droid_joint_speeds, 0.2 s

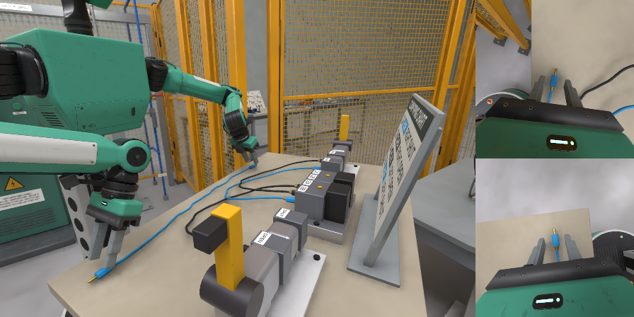R joints 78 46 -108 118 -116 99 168, 452 -286 41, -1 -47 -88, -100 2 0, 40. L joints 54 61 -79 121 -133 101 138, 462 374 41, 9 44 -89, 98 -22 -1, 40. Torso joints 675. Camera 884 -474 352, -48 83 -30, 87 49 -5

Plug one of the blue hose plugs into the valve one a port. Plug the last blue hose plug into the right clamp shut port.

[-0.12, -0.03, -0.03, -0.10, -0.13, -0.12, -0.01, 0.67, -0.10, 0.00, -0.09, -0.06, -0.18, -0.19, -0.14, 0.67, 0.001]
